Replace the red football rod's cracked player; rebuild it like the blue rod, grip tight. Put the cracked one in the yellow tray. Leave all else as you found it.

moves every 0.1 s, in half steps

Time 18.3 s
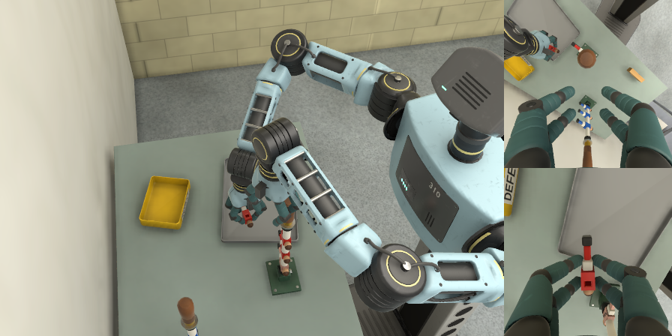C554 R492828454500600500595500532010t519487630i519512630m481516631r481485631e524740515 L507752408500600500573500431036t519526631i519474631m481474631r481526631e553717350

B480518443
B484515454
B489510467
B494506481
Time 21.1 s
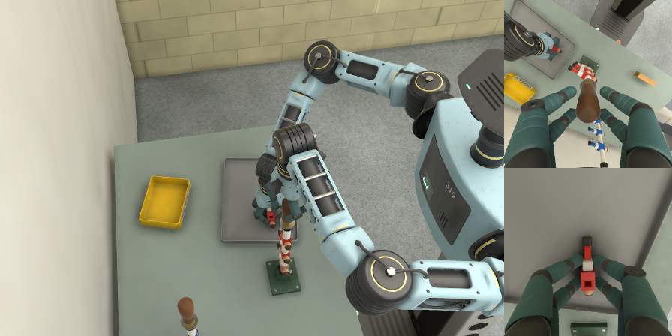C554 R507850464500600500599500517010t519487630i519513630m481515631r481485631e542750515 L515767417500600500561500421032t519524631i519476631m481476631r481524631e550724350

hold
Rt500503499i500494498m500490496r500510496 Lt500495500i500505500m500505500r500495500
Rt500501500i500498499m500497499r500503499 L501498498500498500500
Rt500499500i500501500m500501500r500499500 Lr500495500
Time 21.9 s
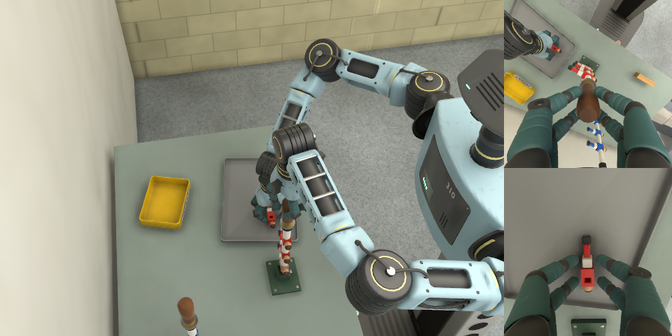C554 R507847465500600500599500517029t519477630i519522630m481524631r481476631e543749516 L515767417500600500563500422015t519515631i519484631m481484631r481515631e550724350

R501410498 Li500504500m500504500r500495500
R502390499r500497500 L503500497501496502500t500495500i500504500m500504500r500495500
R504382499 Lt500501500i500499500m500505500r500501500
R504380499t500499500 L502500499500492500500t500494497i500510496m500510496r500490496
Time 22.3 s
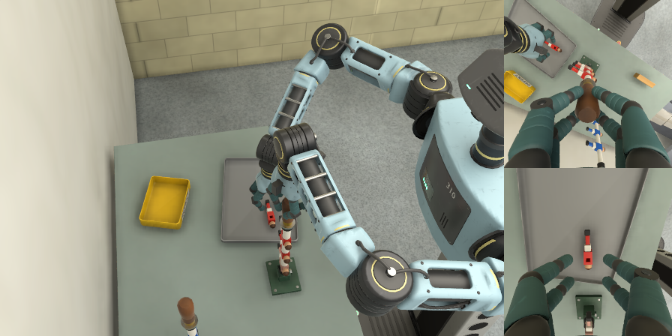C554 R507829464499600499599501517041t519472631i519529631m481529631r481471631e546741521 L515767417500600500564500423011t519513631i519486631m481487631r481513631e550724350

R502388499 L502500499500486500500t500482491i500528485m500527485r500473485
R501406498502498499500 L504500499502474499500t500477487i500533479m500532479r500467478
R502430499 L503498497502460499500
R503458497 L503496497500442500500t499482490i500529481r500470480
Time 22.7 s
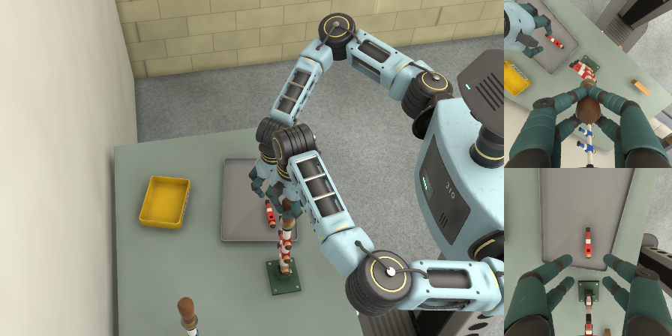C554 R507815465500600500598500517042t519471631i519529631m481529631r481471631e549736524 L515768417500600500576500435000t520506628i519491629m481493629r481508629e551724350

R504480499 L503496497500424500500
L504496499500400500500t498482490i500530480m500529480r500469479
L504496499500380500500t498483490
L504496499500366500500t498482489i500532478m500531478r500467477
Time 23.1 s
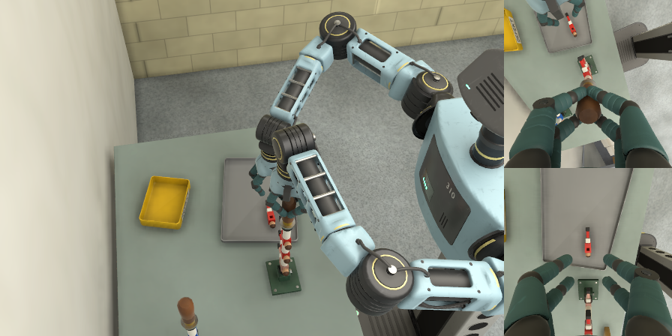C554 R507813464500600500598500518042t519471631i519529631m481529631r481471631e550736524 L515768417500600500599500488000t520505628i519492629m481493629r481508629e551723350

L504496499500360500500t498479487i500535473m500534474r500464472
L504496499501358502500t498477484i500538469m500537470r500461468
L504496499501358502500e504482501
L504496499500358500500
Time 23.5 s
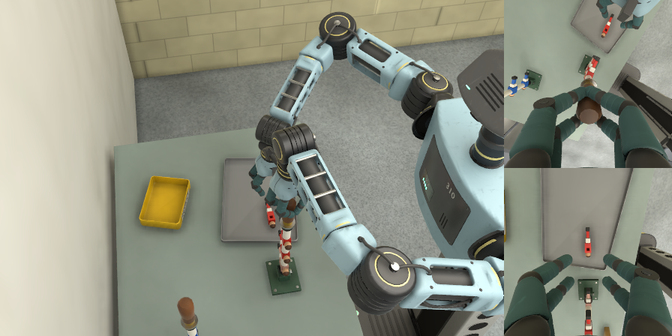C554 R507813464500600500598500518042t519471631i519529631m481529631r481471631e550736524 L515768417500600500576500565000t521502626i519492629m481495628r481508629e551721350

L504496499502358499500t497480486i500538469
L504496501502358499500
L504496501501358502500
L502496501501358502500
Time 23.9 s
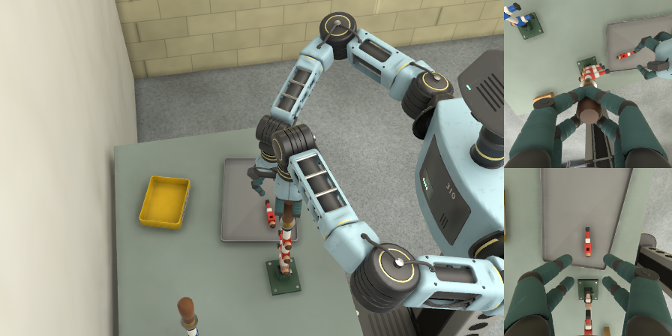C554 R507813464500600500598500518042t519471631i519529631m481529631r481471631e550736524 L516768417501600500503500600000t521502627i519492629m481495628r481508629e552719350

R502498499 L502496501501358502500
L502496499501358502500e507476504
L502496499500358500500
L500496500500360500500
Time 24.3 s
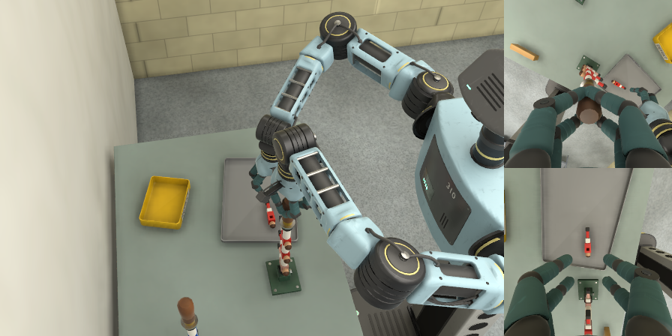C554 R507813464500600500598500518042t519471631i519529631m481529631r481471631e550736524 L516768417500600500429500570000t521502626i519492629m481495628r481508629e553715350

L500496500500360500500
L499496498500358500500
L499496498500358500500
L499496498498358501500
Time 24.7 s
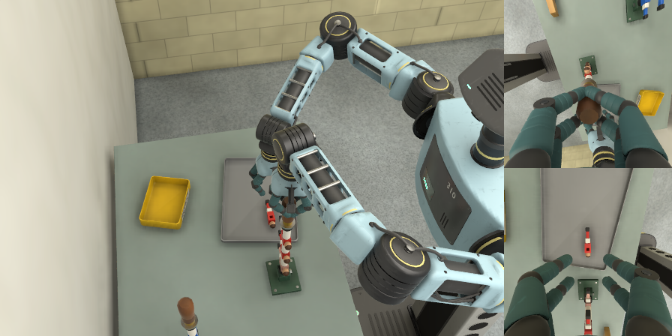C554 R507813465500600500598500518042t519471631i519529631m481529631r481471631e549736524 L516768417501600501400501495000t521502626i519492629m481495628r481508629e554712351

L501496498498358501500
L501496496498358501500
L501496496500358500500e514470510
L501496496500358500500
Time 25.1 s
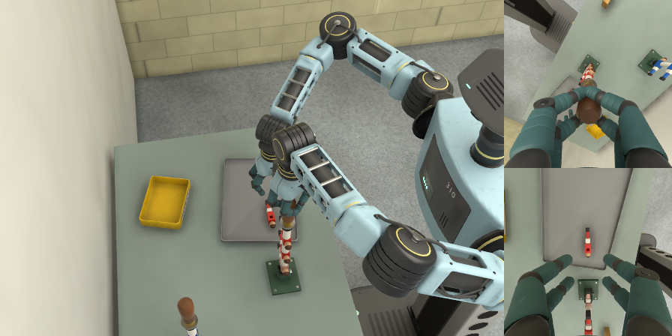C554 R507813465500600500598500518042t519471631i519529631m481529631r481471631e549736524 L516768418500600500428500430000t521502626i519492629m481495628r481508629e556708352

L501496496500358500500
L503496495500358500500
L503496495500366500500
L503496495500404500500
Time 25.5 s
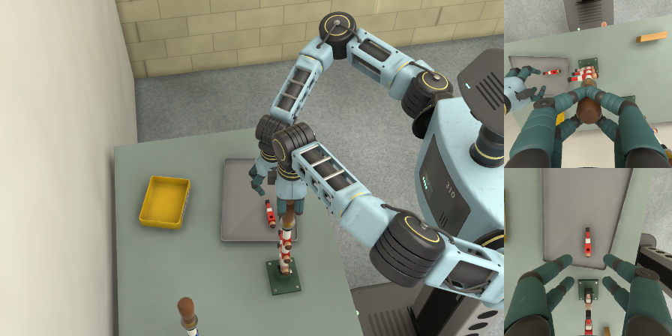C554 R507813465500600500598500518042t519471631i519529631m481529631r481471631e549736524 L515768418500600501511501401000t521502626i519492629m481495628r481508629e559703354

hold
hold
L505496494499496498500
hold
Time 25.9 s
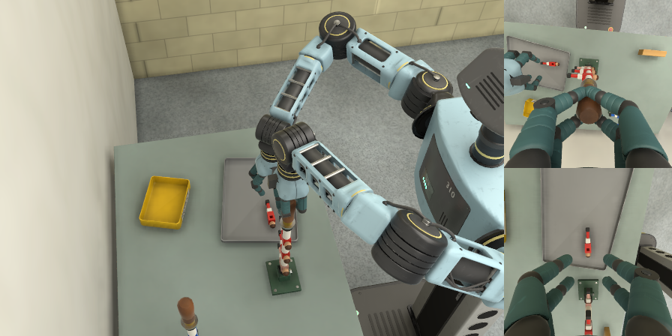C554 R507813465500600500598500518042t519471631i519529631m481529631r481471631e549736524 L515768418500600500525500403000t521502626i519492629m481495628r481508629e559702355

hold
hold
R505498496498502499500
R514504490492506494500
R529512479479512487500
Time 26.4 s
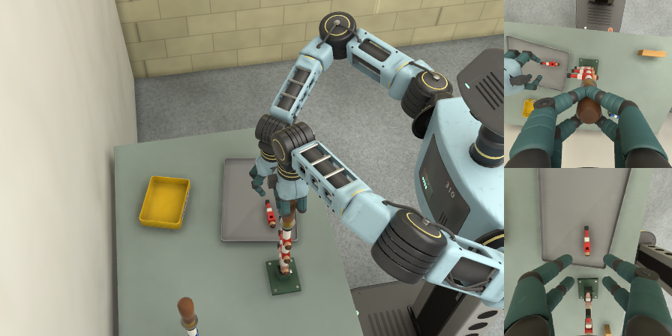C554 R508814464502600497599499516042t519471631i519529631m481529631r481471631e550736524 L515768418500600500525500403000t521502626i519492629m481495628r481508629e559702355

R545518463464524478500
R558516449448538468500
R561508441433554460500e549540537
R551494440421572455500e564540545
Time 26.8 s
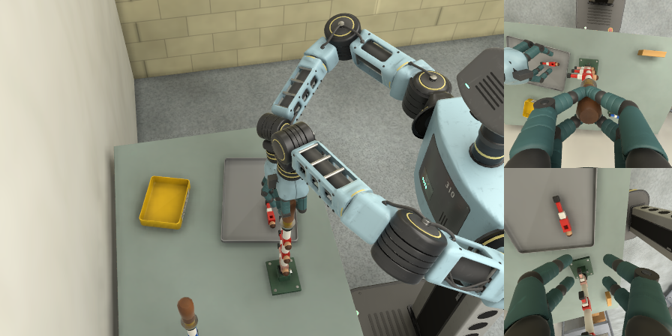C554 R516816456514595471599485500042t519471631i519529631m481529631r481471631e554740528 L515768418500600500525500403000t521502626i519492629m481495628r481508629e559702355

R528478454416594452500e580538549
R491464484416614451500e592526549
R451460530422634451500e603508548
R416464593435650453500
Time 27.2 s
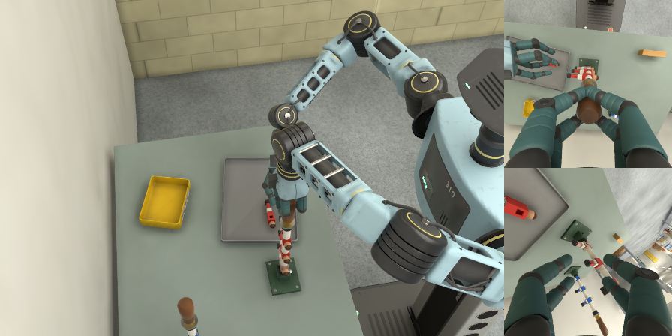C554 R515810452498562421570444455042t519471631i519529631m481529631r481471631e569745537 L515768418500600500525500403000t521502626i519492629m481495628r481508629e559702355

R396478658451660456500
R396494720468666457500e598434526 Le498504501
R418508770485666459500e584412514
R452514799502662458500e561390500
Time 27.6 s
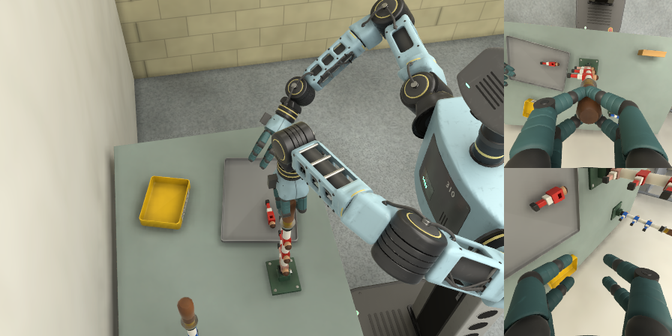C554 R497810489442556440495425434042t519471631i519529631m481529631r481471631e586736542 L515768418500600500525500403000t521502626i519492629m481495628r481508629e559702355

R491508804517652459500
R527498785526638461500
R552486750531622463500e496392468
R563476706531604465500e480404462
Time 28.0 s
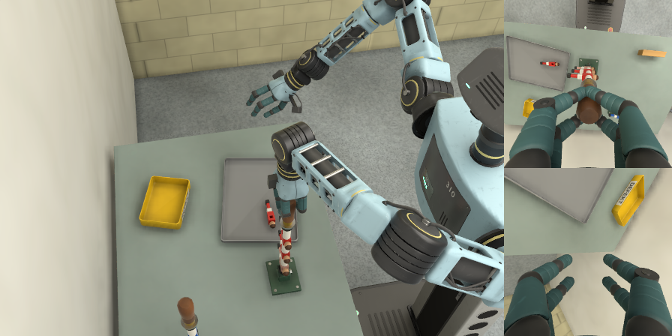C554 R500810537433574501433441455042t519471631i519529631m481529631r481471631e591716539 L515768418500600500525500403000t521502626i519492629m481495628r481508629e559702355

R568472661530588468500e469420461
R566470618525572471500e465434462
R554472580520554477500
R541478550516538483500
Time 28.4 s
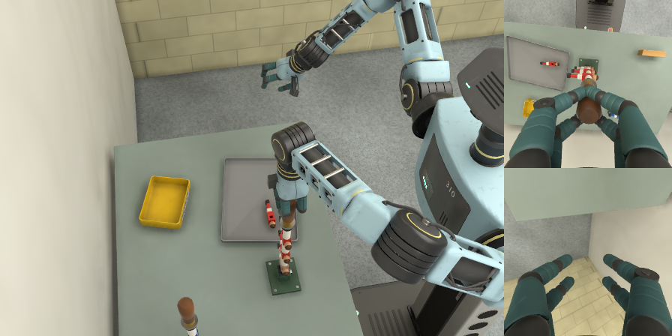C554 R510806558453581534412458479042t519471631i519529631m481529631r481471631e587704533 L515768418500600500525500403000t521502626i519492629m481495628r481508629e559702355

R525484528511522488500
hold
R507494502
hold
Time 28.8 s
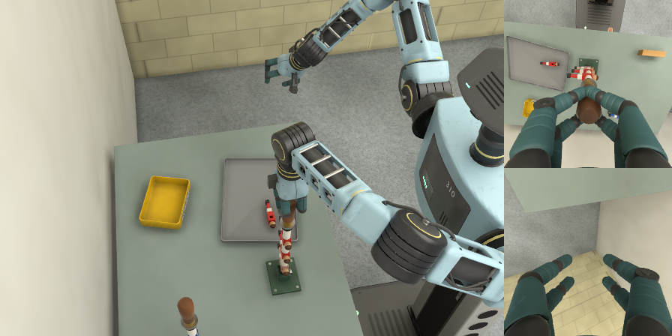C554 R512805561459582540409462484042t519471631i519529631m481529631r481471631e584701531 L515768418500600500525500403000t521502626i519492629m481495628r481508629e559702355

hold
hold
hold
R505496496
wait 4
Re517520516
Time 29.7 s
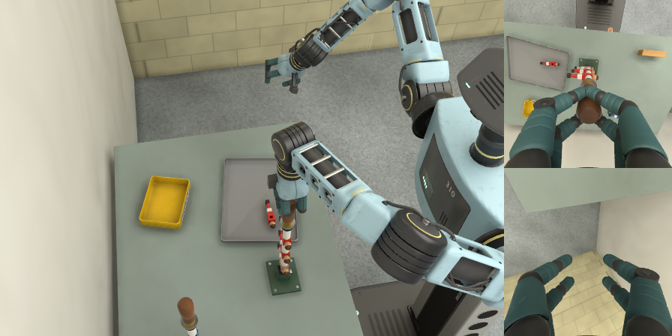C554 R512805561459582540409462484042t519471631i519529631m481529631r481471631e585701531 L515768418500600500525500403000t521502626i519492629m481495628r481508629e559702355

Re533532525
Re541544531
Re540546529
Re537544526
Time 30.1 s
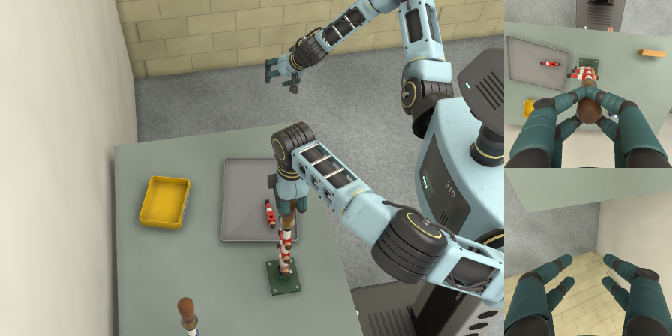C554 R512805561459582540409462484042t519471631i519529631m481529631r481471631e591706535 L515768418500600500525500403000t521502626i519492629m481495628r481508629e559702354

hold
R503498495
hold
hold
hold
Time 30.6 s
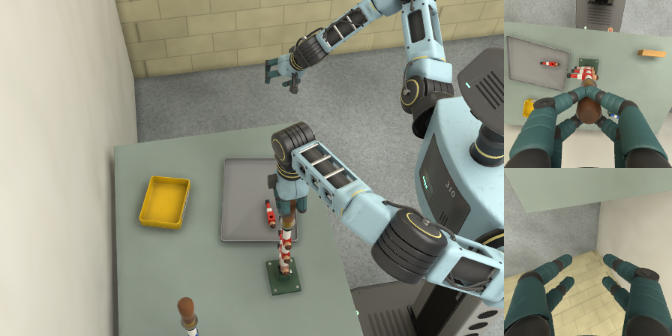C554 R512805561459582540409462484042t519471631i519529631m481529631r481471631e594710537 L515768418500600500525500403000t521502626i519492629m481495628r481508629e559702354

L503498497500500500500
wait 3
L503498497500500500500
hold
Lt497481486i500537469
Li500536469
hold
Lt498482486i500535469
Lt498483486
Li500534470
L503498497t499484487i500533471m500534471
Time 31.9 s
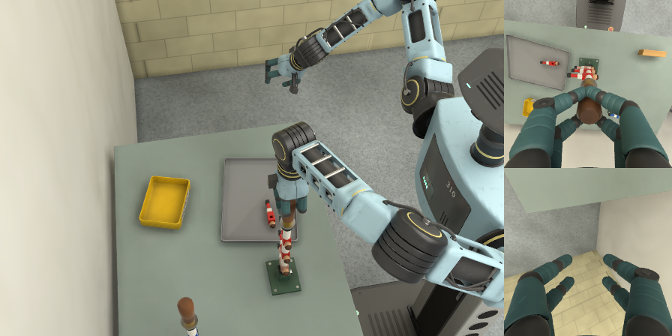C554 R512805561459582540409462484042t519471631i519529631m481529631r481471631e594710537 L515768418499600500525500403000t521503625i519493628m481495628r481508629e559702355

R502496485496500499500 L503496497500502500500t499491492i500525480m500527480r500469478
R503494468489498497500 L505494494499506498500t499506500i500505496m500506495r500490494
R501490443477496492500 L505494494501510498500t499519505i500486503m500488502r500509501
R501488422467494489500 L505494494501516498500t499522506i500483504m500485503r500512502
